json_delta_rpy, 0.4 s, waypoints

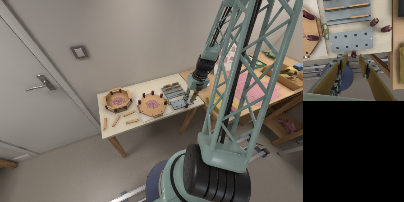R 478 -309 107, 1 1 -100, -25 -97 -1, 42. Camera 51 182 807, 59 -23 -78, -36 -93 0

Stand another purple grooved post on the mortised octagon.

{"arm": {"position": {"x": -1.0, "y": -1.1, "z": -30.4}, "rotation": {"roll": -0.7, "pitch": 0.3, "yaw": 19.8}}}
